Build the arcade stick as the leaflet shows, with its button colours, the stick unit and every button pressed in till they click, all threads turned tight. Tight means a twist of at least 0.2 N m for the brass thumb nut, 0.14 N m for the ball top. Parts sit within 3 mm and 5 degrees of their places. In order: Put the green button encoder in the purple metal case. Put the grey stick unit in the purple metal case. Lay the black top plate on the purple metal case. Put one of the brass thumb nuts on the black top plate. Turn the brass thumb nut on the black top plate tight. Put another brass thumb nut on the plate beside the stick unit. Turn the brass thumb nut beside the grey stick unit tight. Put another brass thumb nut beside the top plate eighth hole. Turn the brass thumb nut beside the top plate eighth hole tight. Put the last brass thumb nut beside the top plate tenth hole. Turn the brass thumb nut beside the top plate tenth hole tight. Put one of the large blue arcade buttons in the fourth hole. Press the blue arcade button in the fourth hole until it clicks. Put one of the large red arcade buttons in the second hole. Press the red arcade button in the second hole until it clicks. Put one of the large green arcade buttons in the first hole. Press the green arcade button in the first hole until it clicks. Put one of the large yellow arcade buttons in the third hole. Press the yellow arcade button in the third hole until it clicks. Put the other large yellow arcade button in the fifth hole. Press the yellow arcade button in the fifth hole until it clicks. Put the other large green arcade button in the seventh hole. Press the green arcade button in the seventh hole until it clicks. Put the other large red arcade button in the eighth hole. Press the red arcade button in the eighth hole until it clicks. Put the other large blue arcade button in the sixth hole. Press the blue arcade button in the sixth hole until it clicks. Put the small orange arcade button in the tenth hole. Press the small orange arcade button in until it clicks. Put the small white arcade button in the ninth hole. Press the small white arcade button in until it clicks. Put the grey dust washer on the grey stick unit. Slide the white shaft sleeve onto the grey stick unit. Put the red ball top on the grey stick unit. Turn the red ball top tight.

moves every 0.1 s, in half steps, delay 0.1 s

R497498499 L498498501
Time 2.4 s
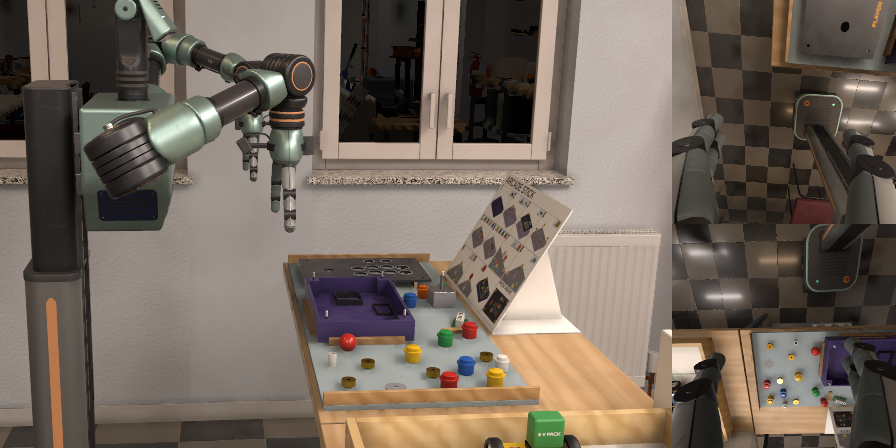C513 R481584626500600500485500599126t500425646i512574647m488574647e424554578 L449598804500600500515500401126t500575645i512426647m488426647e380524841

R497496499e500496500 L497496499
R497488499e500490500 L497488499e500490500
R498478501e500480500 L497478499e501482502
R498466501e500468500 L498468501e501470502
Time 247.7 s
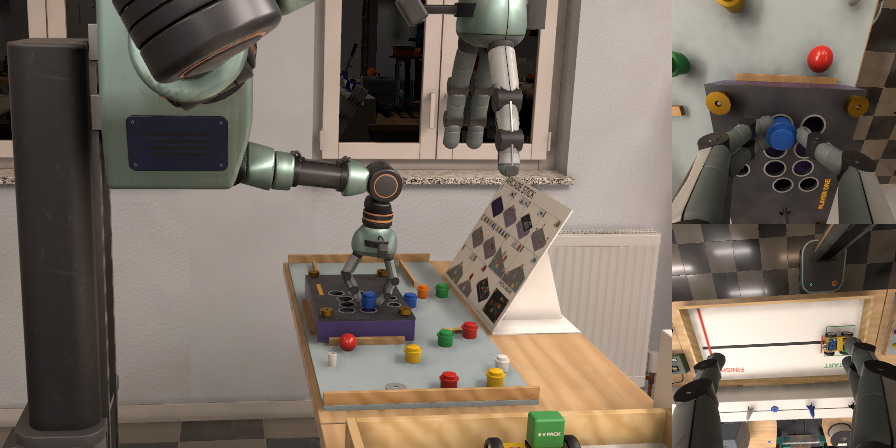C513 R534527450500600500489500599126t500425646i512574647m488574647e476497403 L520638680490599504401491488024t500521645i512481647m488480646e448565658

L496508505
L495508507
hold
L498502501
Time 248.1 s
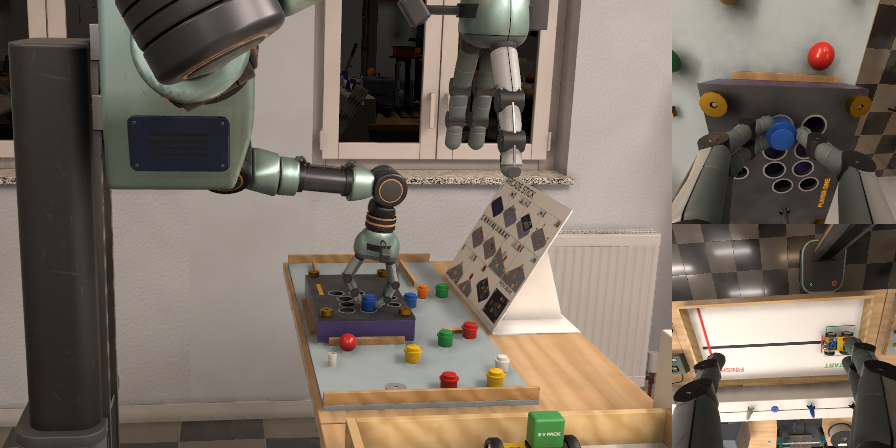C513 R535527450500600500489500599126t500425646i512574647m488574647e476497403 L519639681489599505401489488024t500521645i512481647m488480646e451567656

L499504498
L499508498
L499506498
hold
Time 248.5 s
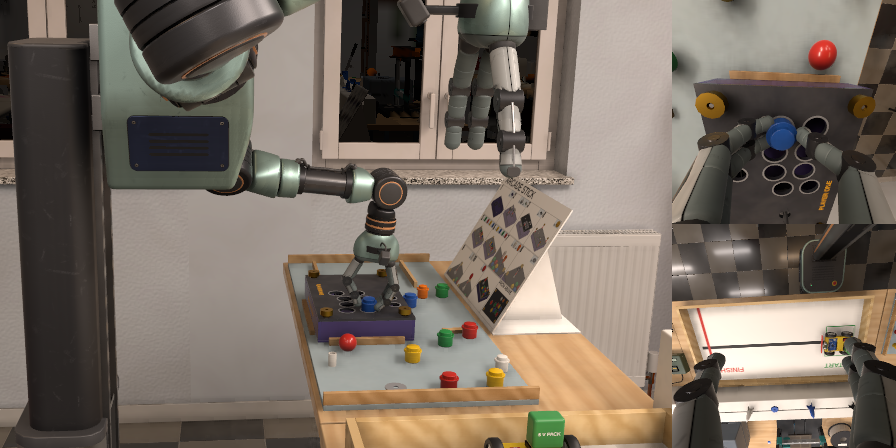C513 R535527450500600500489500599126t500425646i512574647m488574647e476497403 L519641681488599505401489488024t500521645i512481646m488480646e451568655

hold
Lt500493498i500504499m500506498
Lt500498499i500501499m500502499
Lt500501500i500499500m500499500
Lt500502500i500498500m500498500
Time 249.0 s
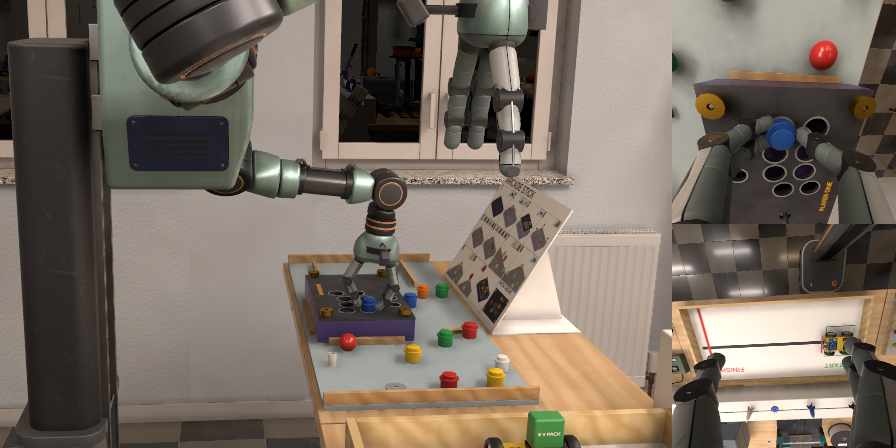C513 R534527450500600500489500599126t500425646i512574647m488574647e476497403 L520641680489599505401489488024t500522645i512481646m488479646e451568655

Lt500503500i500496500m500497500
Lt500504500i500495500m500496500
Lt500509500i500487500m500492500
Lt500507500i500486500
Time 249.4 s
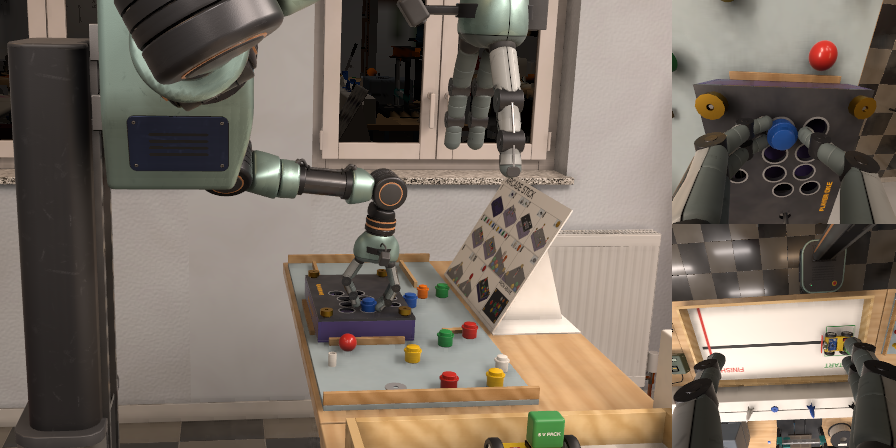C513 R535527450500600500489500599126t500425646i512574647m488574647e476497403 L519641680489599505401489488030t500525645i512479646m488476646e451568655

Li500486500
Li500489501
Lm500499500
Lm500499500
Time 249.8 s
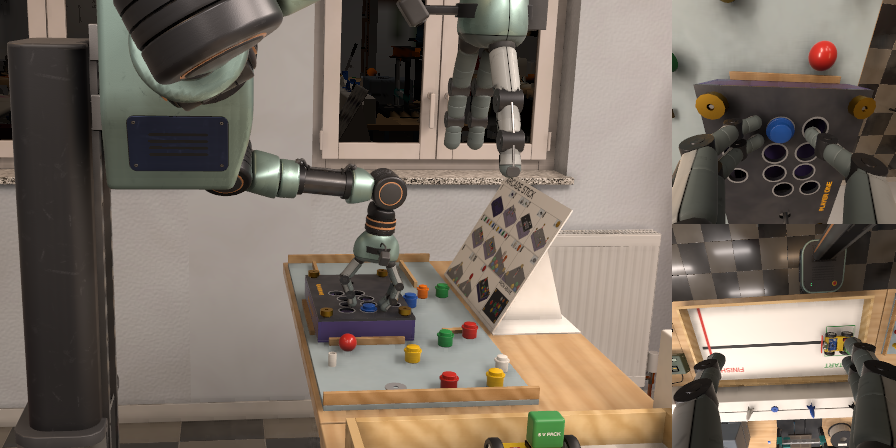C513 R534527450500600500489500599126t500425646i512574647m488574647e476497403 L519641680489599505401489488046t500532645i512467645m488470646e451568655

hold
L498500501i500497502
L498498501
L498496501i500498502
L498492501498498496500
L500478504496498480500i500500501
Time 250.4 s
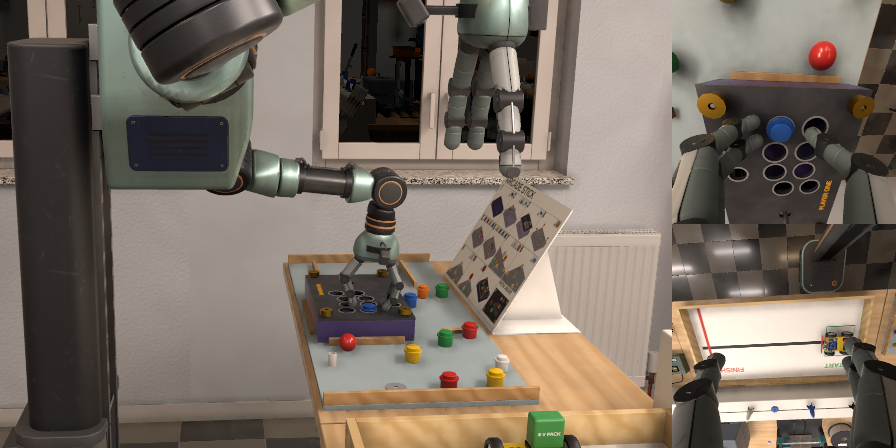C513 R534527449500600500489500599126t500425646i512574647m488574647e476497403 L520640680489599505401490488048t500532645i512466647m488469646e451567656

L506468506491500464500i500503499
L523470505493502458500i500504499
L541484507497500465500i500504499
L535504506500500479500
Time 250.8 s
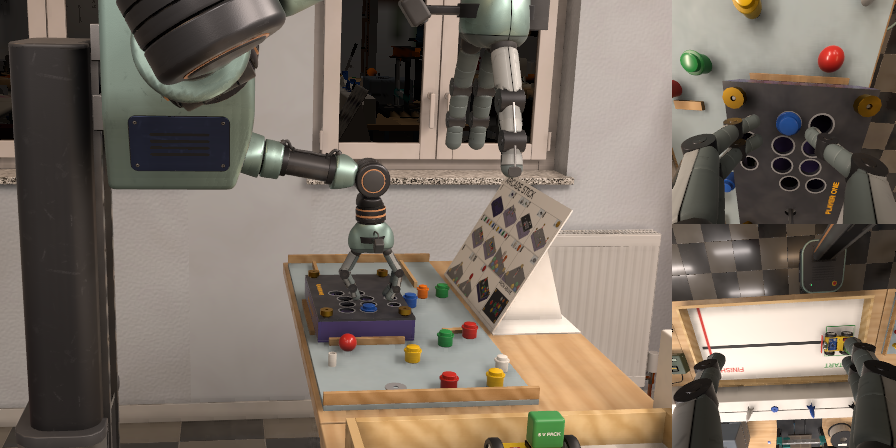C513 R534527450500600500489500599126t500425646i512574647m488574647e476497403 L522636681508600501401508488047t500532645i512467647m488469646e442558664

L517518502
L502524499
L497520499
L496516500t500500501
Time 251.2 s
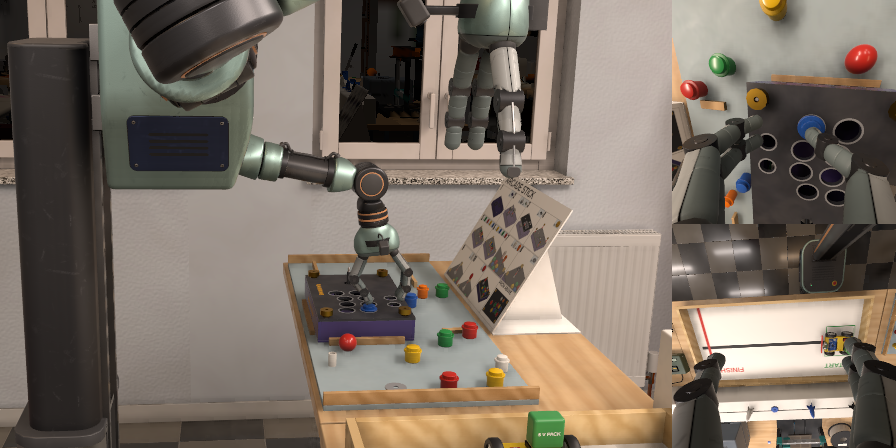C513 R535527449500600500489500599126t500425646i512574647m488574647e476496403 L527638682517599501402517488046t500532645i512469647m488469646e443559662

hold
L500514500t500502502
hold
L502512499500500500500t500508502i500496500m500496500
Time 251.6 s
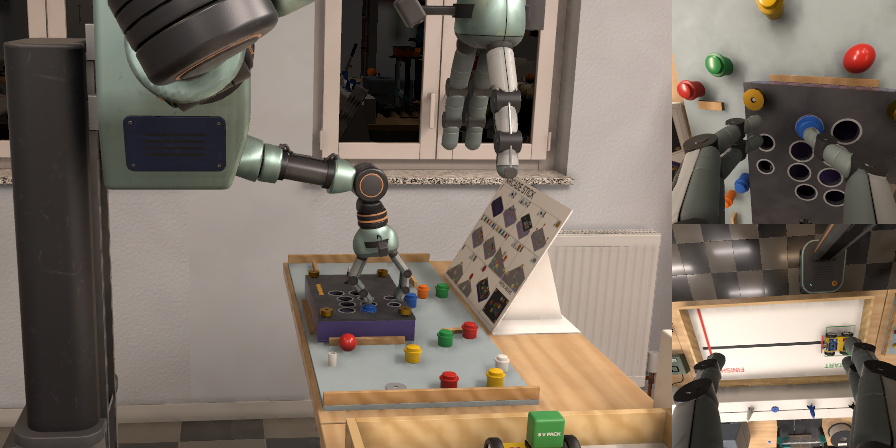C513 R534527449500600500489500599126t500425646i512574647m488574647e476496403 L527638682516599502402516488044t500530644i512469647m488469646e443560662

L505500493498500513500t500514502i500492500m500491500
L510484481496500525500t500515502m500492500
L521478454496500523500t500514501
L527482428499500514500t500502500
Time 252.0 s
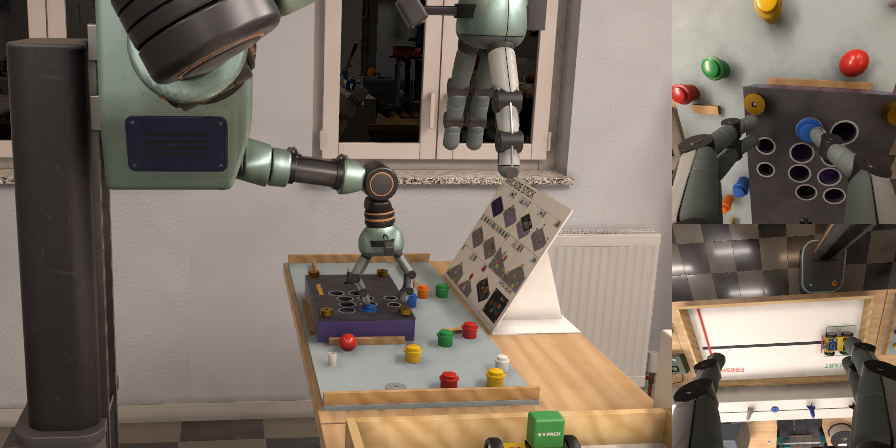C513 R534527450500600500489500599126t500425646i512574647m488574647e476497403 L528637680507600500401507488061t500541646i512463647m488463647e449564659

L531492403t500497499
L534496392t500495499
L538502387500502500500
L541508388
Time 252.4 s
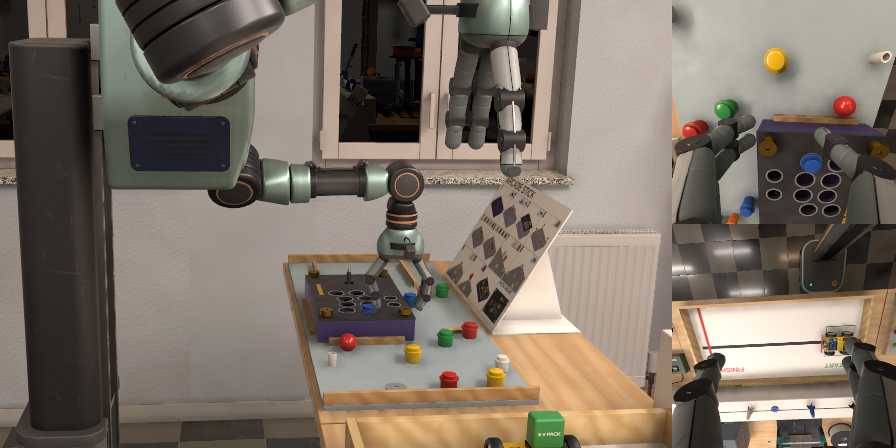C513 R535527450500600500489500599126t500425646i512574647m488574647e476496403 L534635663500600500401500488064t500542646i512461647m488461646e456573648

L540512391
L541512388500502500500
L539512392
L538510395
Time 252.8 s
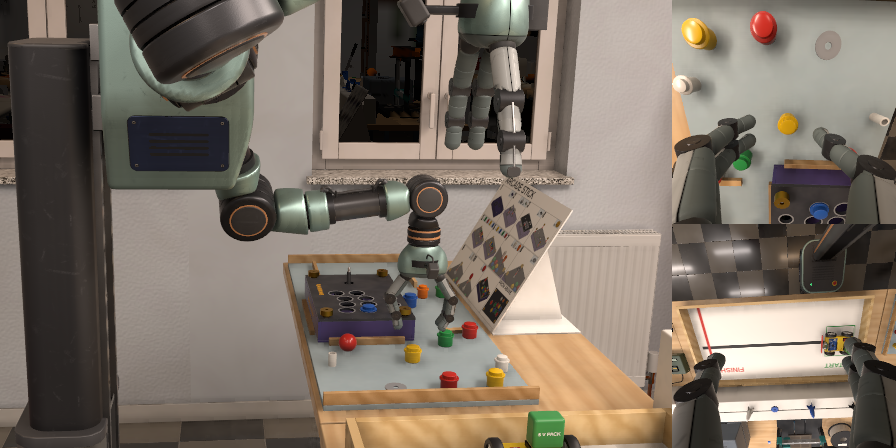C513 R535527450500600500489500599126t500425646i512574647m488574647e476496403 L543637640500600499401500490063t500541645i512461647m488461646e464583629

L531510407
L527506421
L518506442500502500500
L514504458
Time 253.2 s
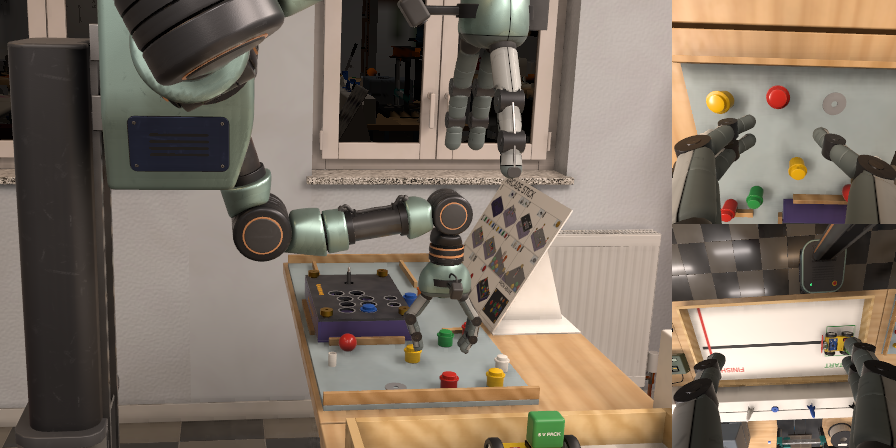C513 R535527449500600500489500599126t500425646i512574647m488574647e476497403 L550639620500600500400500490063t500541645i512461647m488461646e471586610

L506502478
L502500495
hold
hold
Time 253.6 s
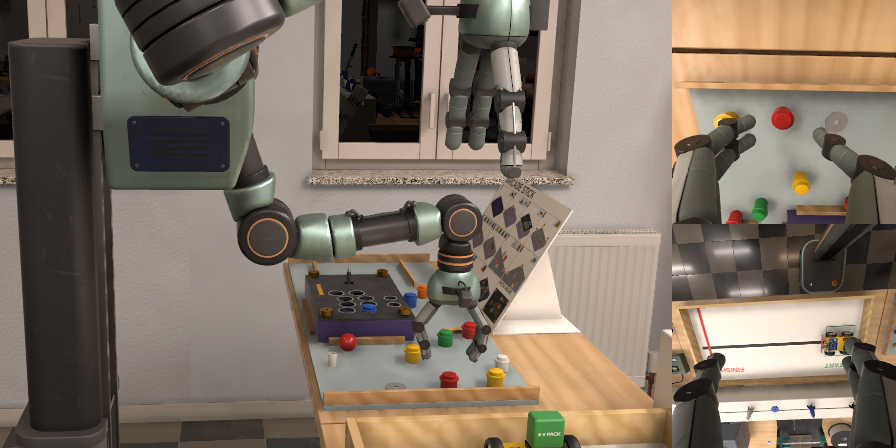C513 R535527449500600500489500599126t500425646i512574647m488574647e476497403 L553640614500600500400500491063t500541645i512461647m488461646e474586605

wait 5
L496500502
hold
hold
hold
L499518503t500492500i500508500m500508500
L497538504t500488500i500512500m500512500
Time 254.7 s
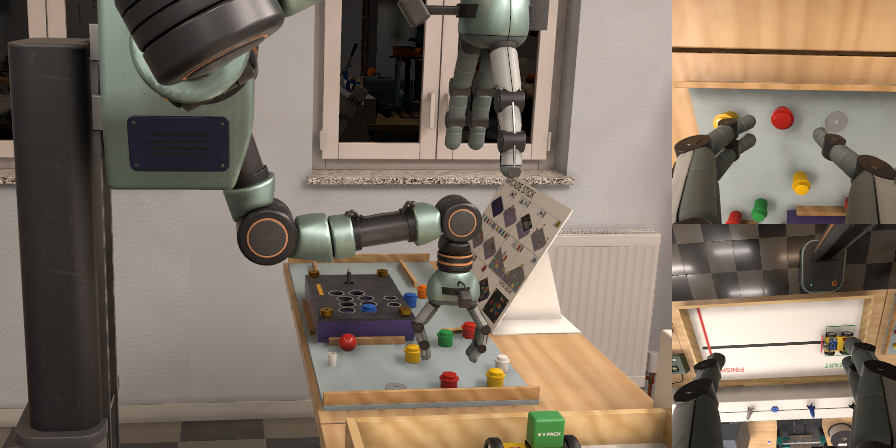C513 R535527449500600500489500599126t500425646i512574647m488574647e476497403 L552640615500600500400500491063t500541645i512461647m488461646e473586605

L496548502t500488500i500512500m500512500
L498544501t500488500i500512500m500512500
L498532501t500488500i500513500m500512500
L498516501t500498500i500502500m500502500
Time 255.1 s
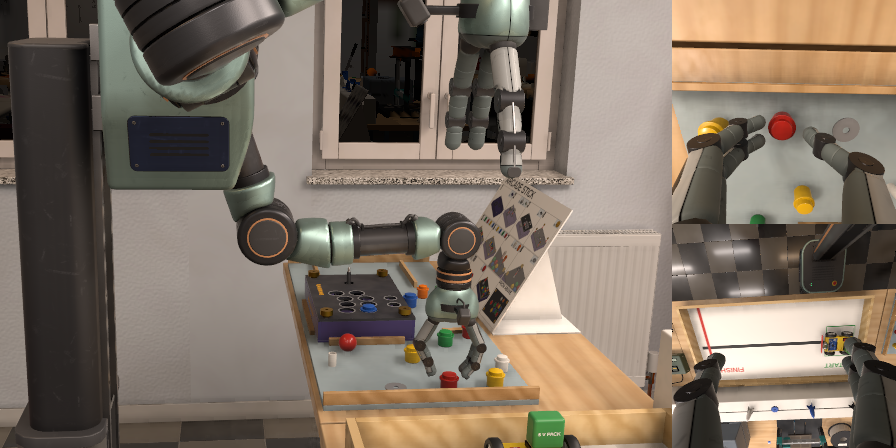C513 R535527449500600500489500599126t500425646i512574647m488574647e476497403 L552649615500600500400500491038t500528646i512473647m488473647e474586605

Lt500494498i500505498m500505499
Lt500491497i500507498m500506498
L496500502t500489496i500509497m500508497
Lt500490497m500508498
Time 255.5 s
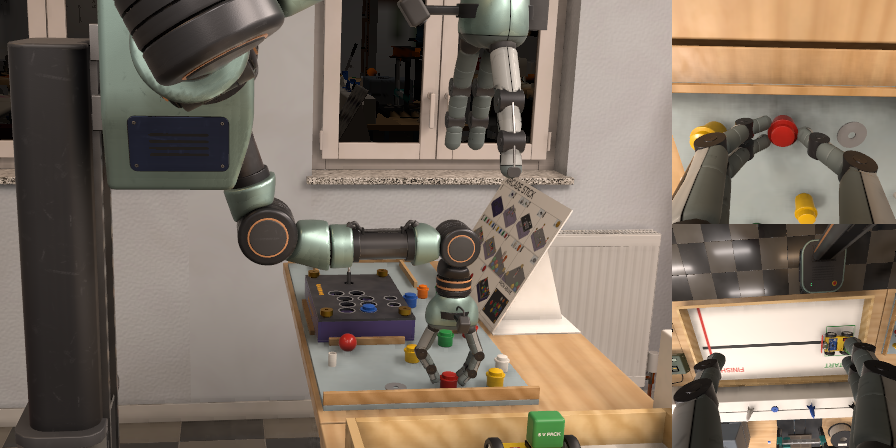C513 R535527449500600500489500599126t500425646i512574647m488574647e476497403 L552651615500600500400500491027t500523645i512479646m488478646e474586605

Lt500490497i500509498
hold
hold
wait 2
L496482509
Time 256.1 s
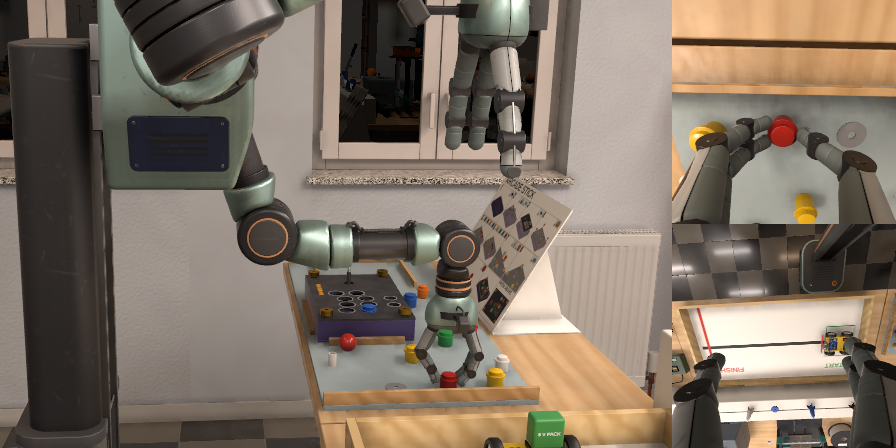C513 R535527449500600500489500599126t500425646i512574647m488574647e476497403 L552651615500600500400500491026t500522645i512479647m488479646e473586605

L491464521
L480458547
L469464572
L460468593500498500500
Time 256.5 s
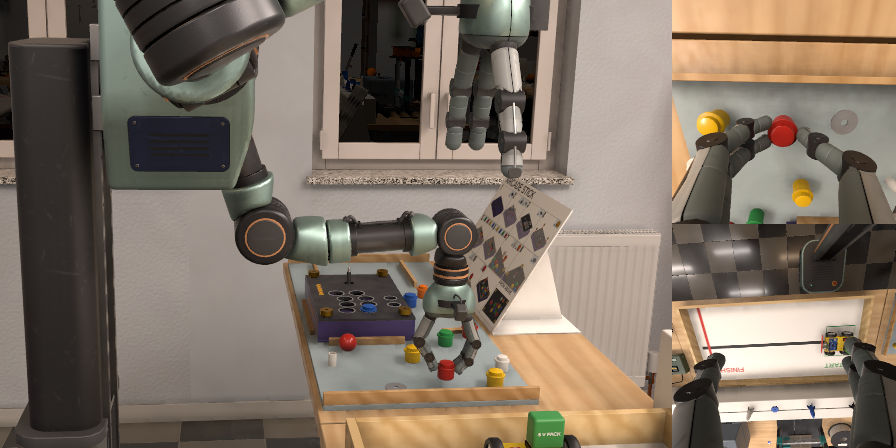C513 R535527449500600500489500599126t500425646i512574647m488574647e476497403 L551646619500600500400500491026t500522645i512479647m488479646e471587609

L456468607
L454466612
L454468612
L454468612500498500500
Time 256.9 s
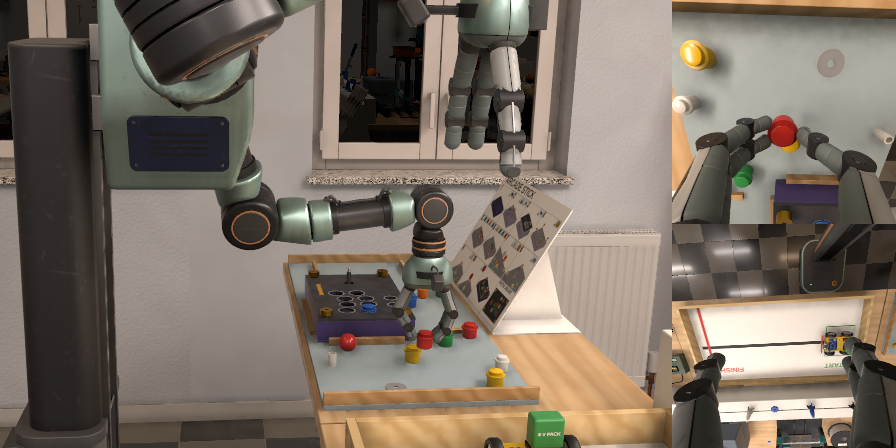C513 R535527450500600500489500599126t500425646i512574647m488574647e476497403 L542639639500600500400500490026t500522645i512479647m488479646e464584628

L453470613
L454472612
L453480613
L453490613
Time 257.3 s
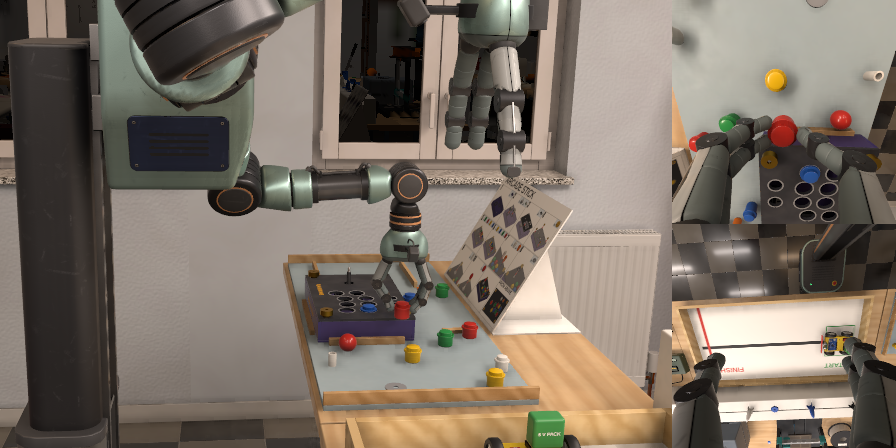C513 R535527450500600500489500599126t500425646i512574647m488574647e476497403 L534634662500600500401500489026t500522645i512479647m488479646e455573649

L453498613500498500500
L456502607
L460504593
L466506578
